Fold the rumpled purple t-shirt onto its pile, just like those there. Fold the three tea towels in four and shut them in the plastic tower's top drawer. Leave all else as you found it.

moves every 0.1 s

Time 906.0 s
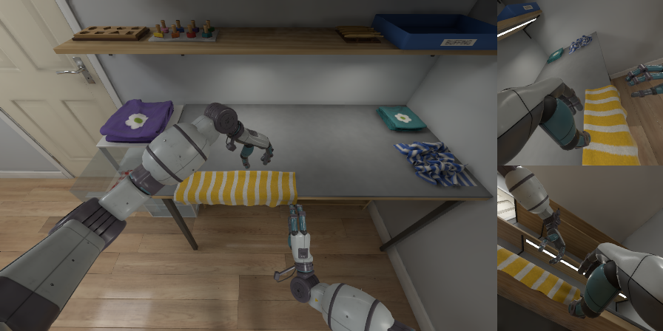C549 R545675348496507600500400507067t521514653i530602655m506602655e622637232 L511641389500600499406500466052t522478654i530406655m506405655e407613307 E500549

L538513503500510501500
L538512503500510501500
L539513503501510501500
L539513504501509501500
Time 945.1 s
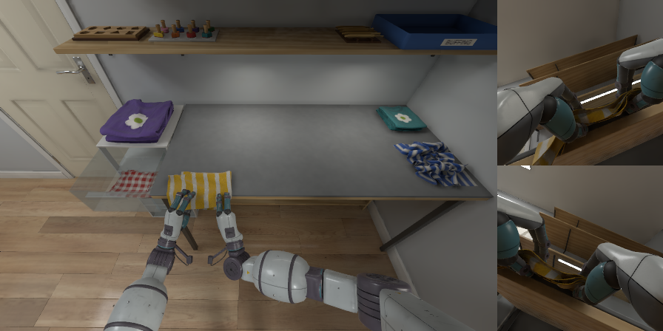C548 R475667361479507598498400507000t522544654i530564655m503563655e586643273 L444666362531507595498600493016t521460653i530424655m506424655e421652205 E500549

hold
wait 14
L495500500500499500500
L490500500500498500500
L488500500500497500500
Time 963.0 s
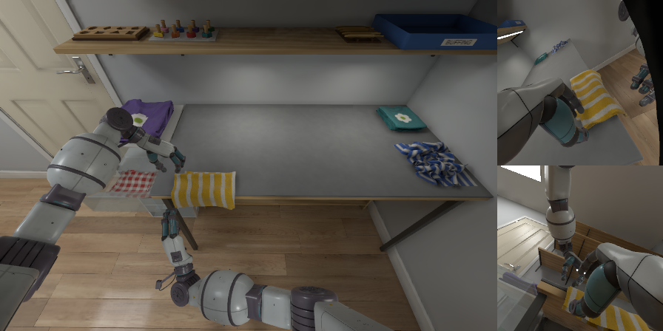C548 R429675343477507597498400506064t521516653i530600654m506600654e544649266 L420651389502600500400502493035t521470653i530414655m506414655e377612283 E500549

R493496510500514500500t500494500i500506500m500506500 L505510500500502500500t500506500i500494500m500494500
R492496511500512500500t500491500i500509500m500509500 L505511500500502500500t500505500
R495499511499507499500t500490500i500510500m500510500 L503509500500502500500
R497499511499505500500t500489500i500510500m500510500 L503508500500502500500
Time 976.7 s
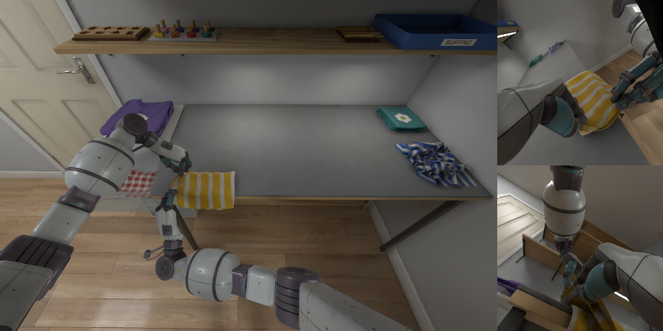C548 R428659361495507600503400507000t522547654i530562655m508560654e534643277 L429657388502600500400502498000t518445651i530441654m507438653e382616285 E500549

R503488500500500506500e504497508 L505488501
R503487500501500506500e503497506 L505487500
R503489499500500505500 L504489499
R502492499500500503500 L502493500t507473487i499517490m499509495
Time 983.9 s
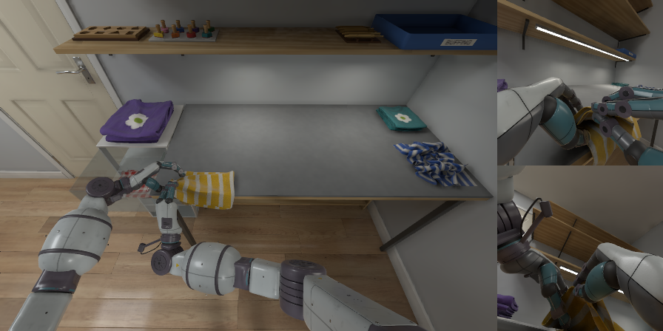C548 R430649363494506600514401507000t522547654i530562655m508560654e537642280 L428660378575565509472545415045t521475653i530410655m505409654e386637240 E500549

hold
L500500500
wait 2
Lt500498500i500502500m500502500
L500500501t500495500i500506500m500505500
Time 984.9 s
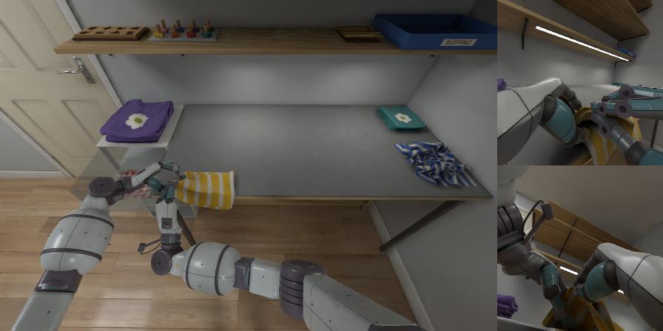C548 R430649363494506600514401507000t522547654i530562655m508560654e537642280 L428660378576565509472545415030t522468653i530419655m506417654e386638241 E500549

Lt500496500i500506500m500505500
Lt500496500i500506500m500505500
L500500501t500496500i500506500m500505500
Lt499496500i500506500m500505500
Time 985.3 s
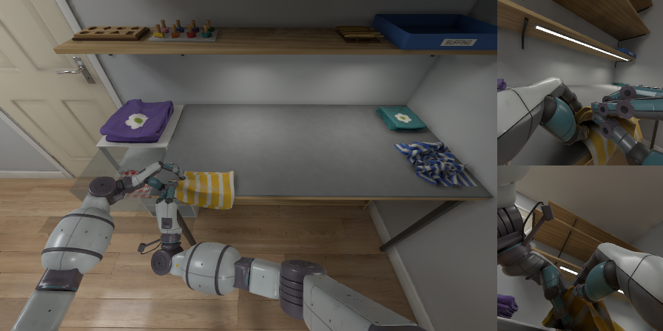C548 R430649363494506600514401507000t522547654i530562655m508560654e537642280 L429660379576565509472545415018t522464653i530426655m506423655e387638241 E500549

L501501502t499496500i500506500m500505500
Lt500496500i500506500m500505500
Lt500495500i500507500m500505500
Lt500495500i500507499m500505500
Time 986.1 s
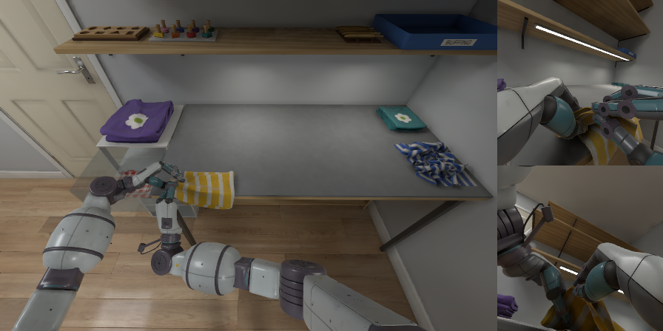C548 R430649363494506600514401507000t522547654i530562655m508560654e537642280 L429660379576565509472545415000t521455654i530436655m505436655e387638242 E500549

Lt500492499
Lt501490497i499508497
Lt502476491i499518493m501506497
Lt504463483i498527488m501511494
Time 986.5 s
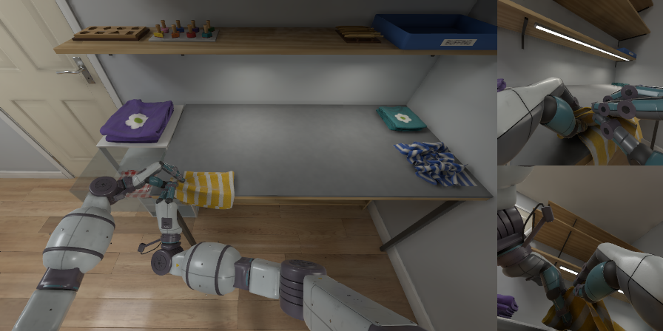C548 R430649363494506600514401507000t522547654i530562655m508560654e537642280 L429660379576565509472545415000t522453654i532437655m506440654e387638242 E500549

Lt505460481i497529486m501512493
hold
Lm503508495
Lt506460481
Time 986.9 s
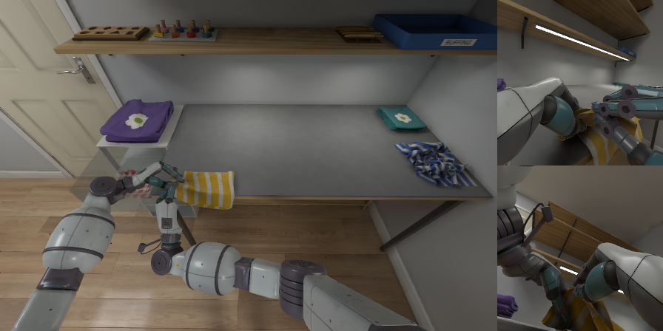C548 R430649363494506600514401507000t522547654i530562655m508560654e537642280 L429661379576565509472545415000t520453654i531438655m505441653e387638242 E500549

hold
Lm501510495
hold
hold
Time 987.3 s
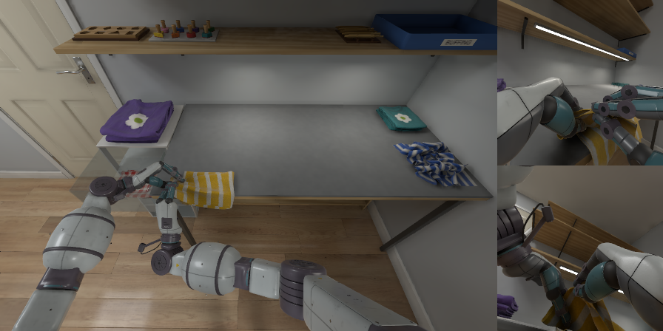C548 R430649363494506600514401507000t522547654i530562655m508560654e537642280 L429660379576565509472545415000t520453654i531438655m504442653e387638242 E500549

hold
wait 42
R502498499500500501500 L503495500505502504500
R503496499 L506489501510504507500
R503494499500500501500 L507485501512505509500
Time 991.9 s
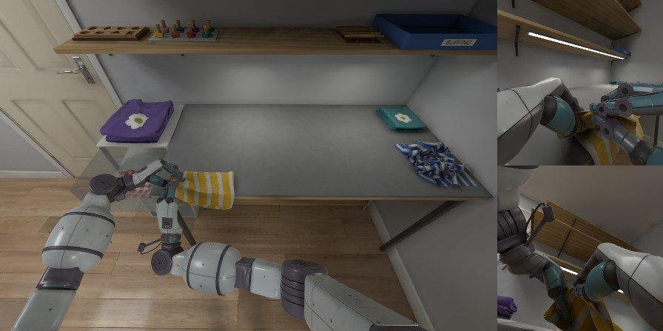C548 R431648362494506600515401507000t522547654i530562655m508560654e538642280 L430658380571569513466551421000t520453654i531438655m504442653e387638242 E500549

R503495499500499501500 L507486501512505509500
R503495499 L507487501512506509500e495497502
R503495499501500501500 L507488500512506509500
R503495499501500502500 L507487500512505509500
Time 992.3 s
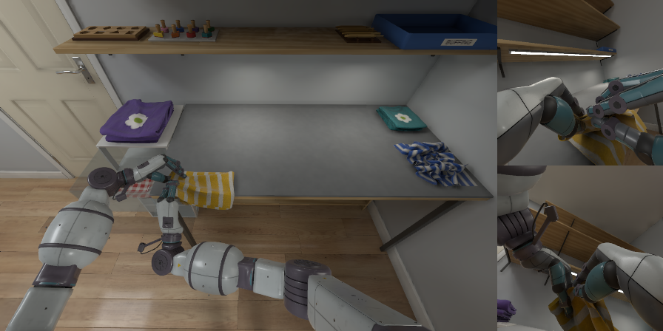C549 R432646362493506600516402507000t522547654i530562655m508560654e540642280 L433652380562575521452558434000t520453654i531438655m504442653e385636242 E500549

R503495499 L507487500512505509500
R503495499500499501500 L507487501512506509500
R503495499 L508487501512506509500
R503496499500499501500 L507488500512505509500
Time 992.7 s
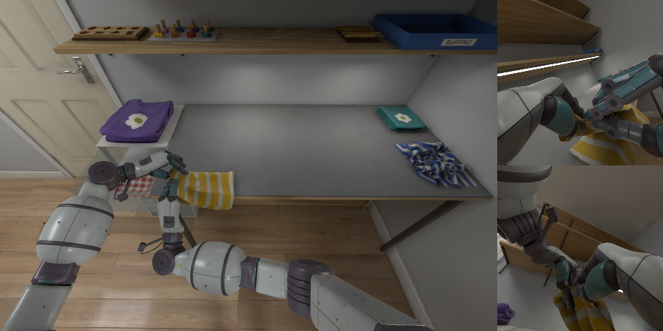C548 R433643361492506600518402507000t522547654i530562655m508560654e542643281 L435647381553579530439560449000t520452654i531438655m504442653e384636243 E500549

R503495499 L507488500512505509500
R504493499 L508486500512506509500
R507491499501500502500 L510485500511506509500
R511488500501500504500 L513484500507503508500
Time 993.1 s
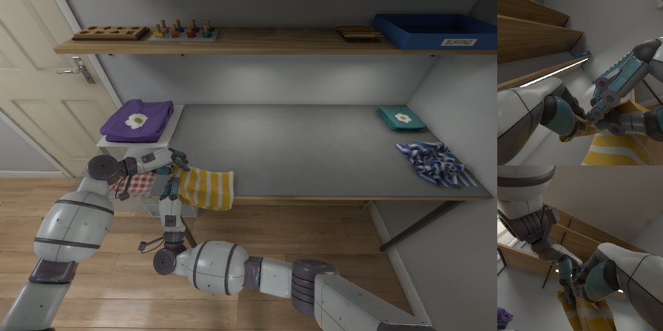C548 R435640361491505600520402507000t522547654i530562655m508560654e545643281 L439641381545580539428559464000t520452654i531438655m504442653e383635244 E500549

R515485500500500506500 L516482500503501508500
R518481499500500507500 L518480500501500508500
R520479499500500507500 L519480500500500508500
R520479500500500506500e518499503 L520480500500500508500
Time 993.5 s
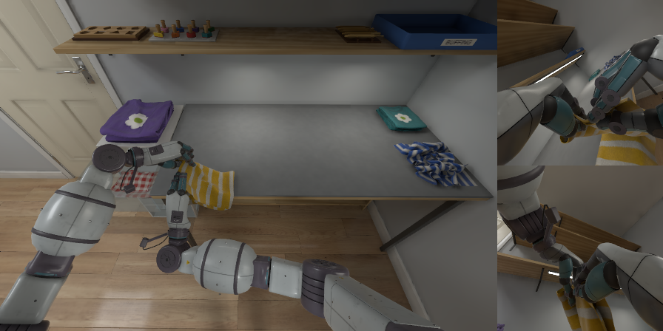C548 R443632361491505599529405507000t522546654i530562655m508560654e551643281 L446633381535585540421550464000t520452654i531438655m504442653e380631248 E500549

R520478500501500506500e517498504 L520479500500500508500
R520478500501500507500e516499502 L520479500500500508500
R520479500501500507500e515499500 L520480500500500508500
R522480500500501507500e515499500 L521481500500501508500
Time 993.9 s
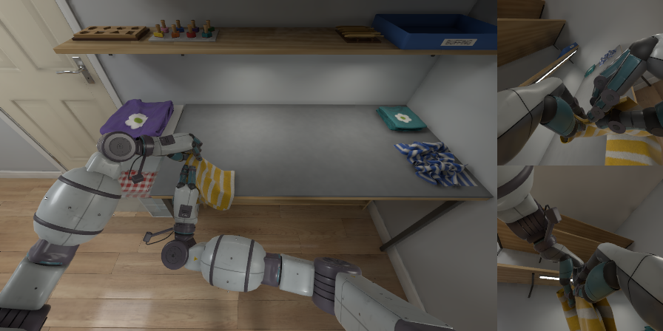C548 R452623361490503599538408507000t522546654i530562655m508560654e559643282 L454625381525588540416540464000t520452654i531437655m504442653e378628255 E500549

R523481499500501507500 L523482500500501508500
R526484500501500507500 L526485500500500508500
R529486500501500507500 L529487500500500509500
R532489500500501508500 L530489499500500509500
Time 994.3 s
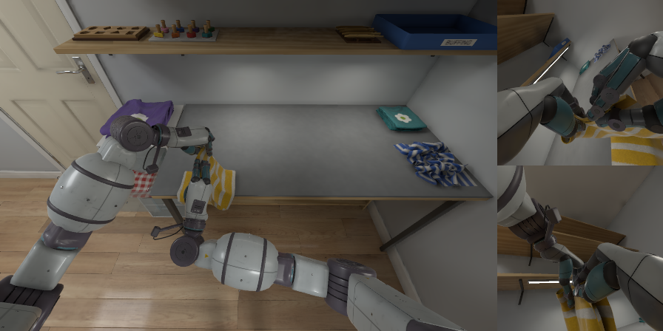C548 R463616361490502599548412507000t522546654i530562655m508560654e567643281 L465619381513591540411529464000t520452653i531437655m504442653e380625266 E500549

R533490499500501508500e523499496 L531490499500500509500
R533491499501500508500 L532491499500500509500
R533491500501500508500 L533491500500501510500
R532493500500501507500 L532493500500501510500
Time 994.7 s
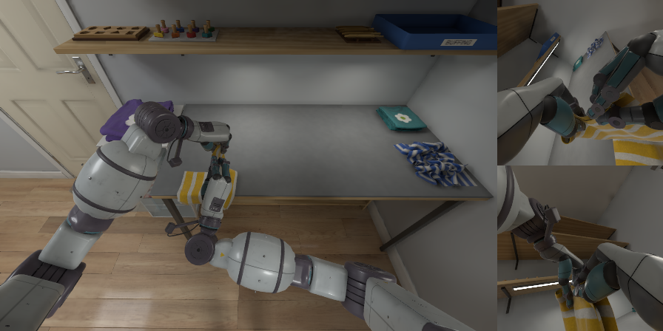C548 R477612361489501599558419507000t522546654i530562655m508560654e578642279 L478615381501592540408516465000t520452653i531437655m504442653e387624278 E500549

R531493500500501507500e522498495 L531494499501500509500e524499527
R530498499501500505500e523496495 L530497499501500506500e525502521
R529501499501500503500e524496494 L528501499500500504500
R527504500500501503500e522496493 L526503500
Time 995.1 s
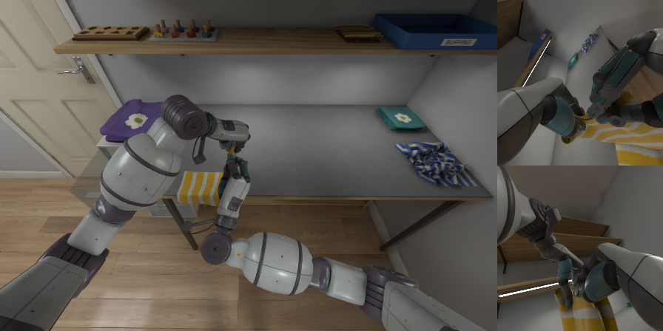C548 R490612361489500599563422507000t522546654i530562655m509560654e588641276 L490614381493591540407508464000t520452653i531437655m504442653e397624288 E500549

R526506500 L526506499500500502500
R525507500500500502500 L526506500500500503500
R524506500500500502500 L524506500
R516504500 L515504500
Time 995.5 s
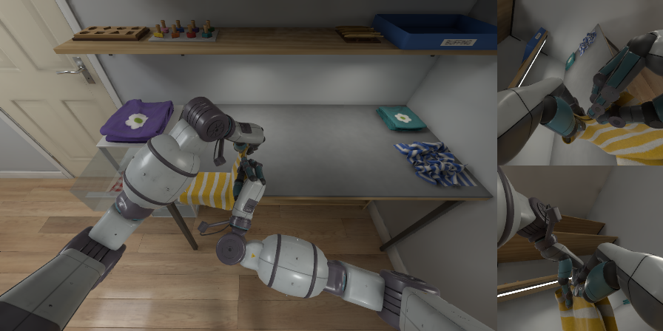C548 R501614361490500599565424507000t522546654i530562655m509560654e597639273 L501617381490591540407506464000t520452653i531437655m504442653e405625292 E500549

L505502499
hold
hold
hold
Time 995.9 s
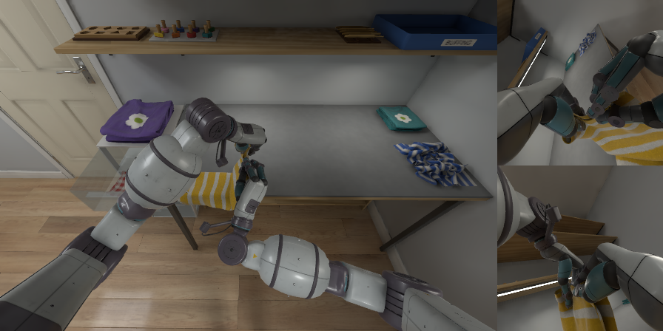C548 R501615361490500599565424507000t522546654i530562655m509560654e598639272 L501617381490591540407506464000t520452653i531437655m504442653e406626293 E500549

hold
L501500500
hold
hold
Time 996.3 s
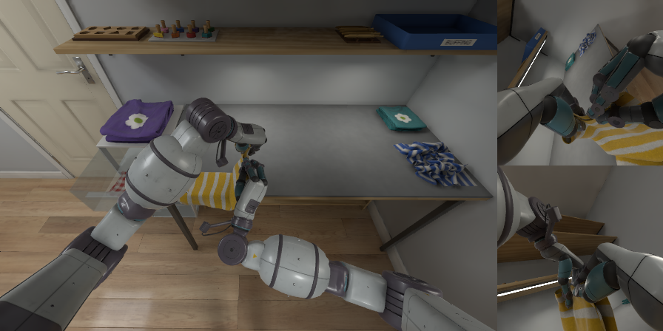C548 R501615361490500599565424507000t522546654i530562655m509560654e598639272 L501617381490591540407506464000t520452653i531437655m504442653e406626293 E500549

L500500500
hold
hold
R507500500500500501500 L506500500500500501500
R516500500500500503500e513496498 L516500500
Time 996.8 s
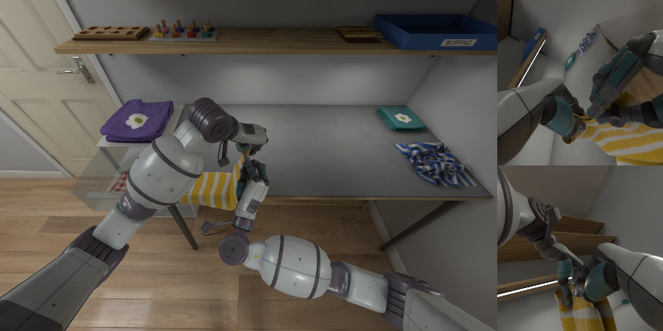C548 R503615361490500599566425507000t522546654i530562655m509560654e599639272 L503617381490591540407505464000t520452653i531437655m504442653e407626293 E500549

R524500500500500504500e518494496 L523500500500500501500
R526500500500500504500e519494494 L525500499
R525501500500500504500e518494492 L524500500501500501500
R524502499500500504500e517495492 L522502499
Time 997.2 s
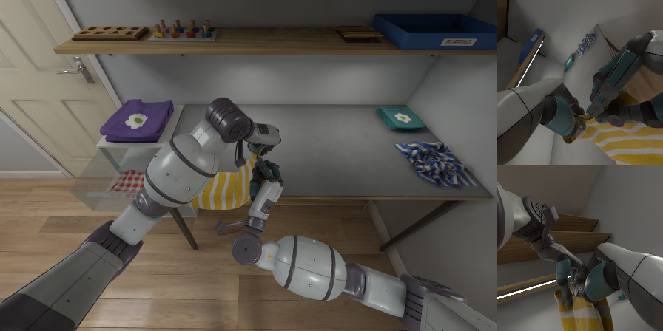C548 R513615361490500599570429507000t522546654i530562655m509560654e607636269 L513617381488591540407504464000t520452653i531437655m504442653e414626297 E500549

R522504499500501505500e515495492 L521504499500500502500
R522508500500501506500e513497492 L520508499
R521510500501501506500 L519508500500501502500
R520514500500500506500 L518512500500501502500
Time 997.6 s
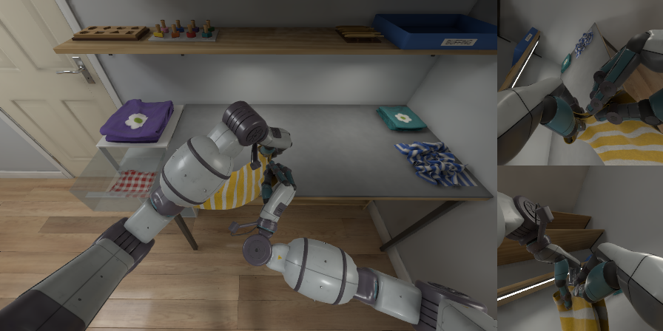C549 R523618360490498599576435506000t522546654i530562655m509560654e613635266 L521621381486591540406501465000t520452653i531437655m504442653e421627299 E500549

R519512500500500506500 L518510500501500502500
R519512500500500506500 L518512499
R514510499500501505500 L513509500500500501500
R507504500 L506503500
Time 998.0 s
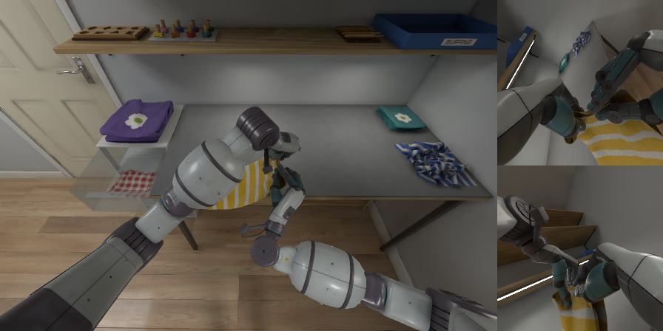C548 R529623360490497599581441506000t522546654i530562655m509560654e616634262 L528625381484590540407499465000t520452653i531437655m504442653e426628300 E500549

hold
L499501500
hold
hold
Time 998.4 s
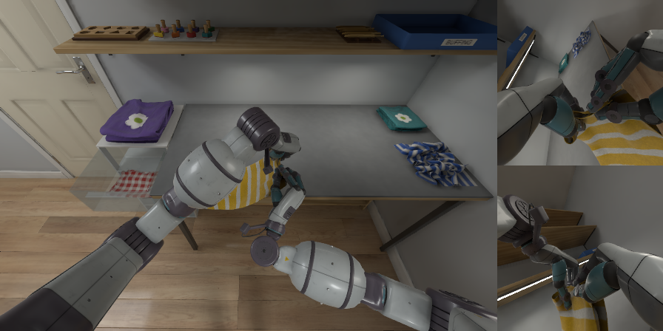C548 R530623361491497600581441506000t522546654i530562655m509560654e617634262 L528625381484590540406500465000t520452653i531437655m504442653e427628300 E500549

hold
hold
hold
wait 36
R486495500500499496500e494500508 L488495500500500499500
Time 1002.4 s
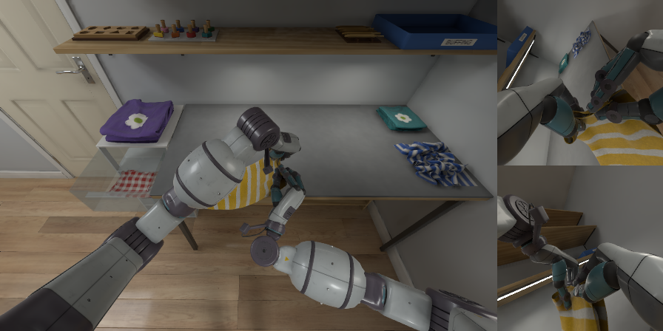C548 R529623361491498600580441506000t522546654i530562655m509560654e616634262 L527625381485590540406500465000t520452653i531437655m504442653e427628300 E500549

R473490500500499492500e487503513 L475491500500500498500
R467488501500500491500e482505514 L469490501500500497500
R467491500500500491500e481506512 L469492501500500497500
R470491500500500493500e481505511 L472492500500500497500
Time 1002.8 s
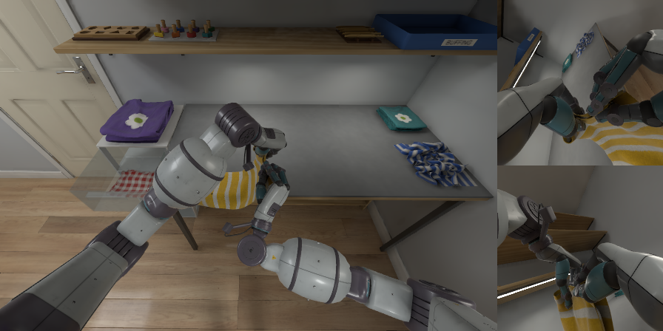C548 R516618361490499600572431506000t522546654i530562655m509560654e610636267 L515620381488591541407504465000t520452653i531437655m504442653e418627297 E500549

R473493500500500495500e481505510 L474494500500500498500
R474494500500499496500 L475495500500500498500
R473495501500499495500 L475495500500500498500
R473496501500500495500 L474496501499500497500
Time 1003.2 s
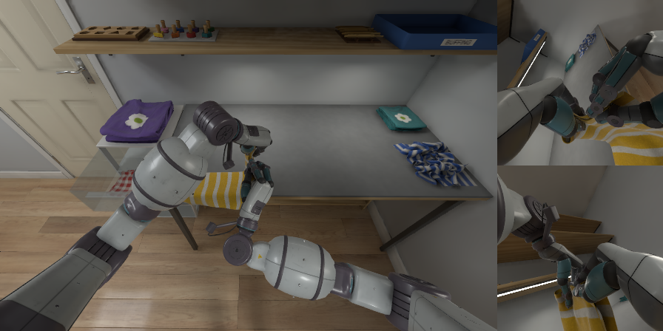C548 R504616361490500600567426506000t522546654i530562655m509560654e601638271 L504618381491591541407507465000t520452653i531437655m504442653e408626293 E500549

R473495500500500496500 L474496501499500497500
R473497500500499496500e482503510 L474497501500500498500
R473499500500499495500e482502511 L474498500500500498500
R472501500500500494500e480503509 L473501500500500495500
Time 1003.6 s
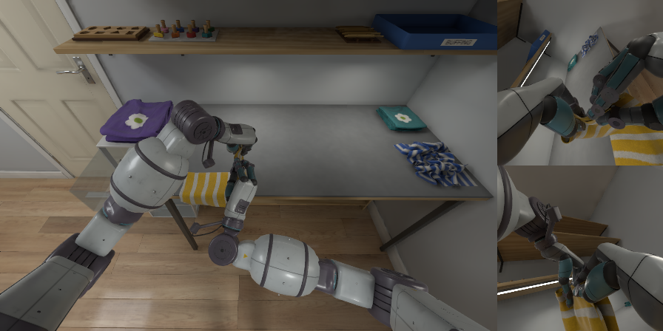C548 R492615361490500600562421506000t522546654i530562655m509560654e592640275 L493617381495591540407511465000t520452653i531437655m504442653e399625288 E500549

R471503500500500494500e479504507 L471504501500500493500
R469506500500499493500e478503507 L469506501500500492500
R468508500500499493500e478503506 L469507501500500491500
R469507500500500493500e477503506 L469508501500500491500
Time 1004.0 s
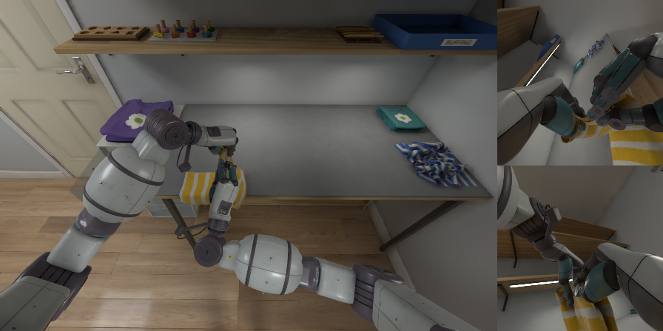C548 R479617361490501600553416506000t522546654i530562655m509560654e583642277 L481620381507591540409522465000t520452653i531437655m504442653e389626278 E500549

R469508500499500493500e477503506 L470509500500500492500
R469509501499499493500e478502506 L471509500500500492500
R471511501500499493500e479501505 L472510501500500492500
R474514500500499493500e481501503 L474514501499500491500
